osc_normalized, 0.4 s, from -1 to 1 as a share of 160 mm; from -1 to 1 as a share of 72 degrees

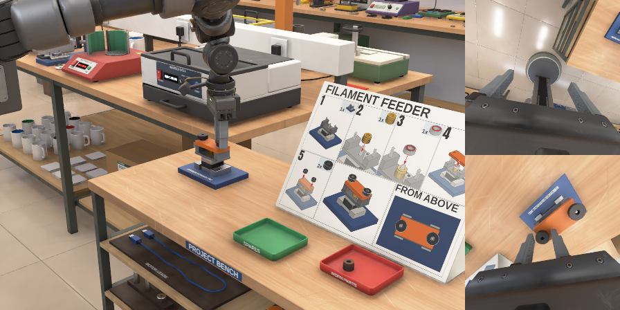R 565 -303 102, 0 0 -100, 55 84 0, 34. L 373 104 333, 0 0 -100, 0 -100 0, 110. Base. Camera -421 -1260 596, 68 64 -36, 68 -73 -1

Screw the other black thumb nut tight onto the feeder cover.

[0.000, -0.001, -0.002, 0.003, -0.002, 0.712, 0.39, 0.000, 0.000, 0.000, 0.000, 0.000, 0.000, -1.00, 0.000, 0.000, 0.000]
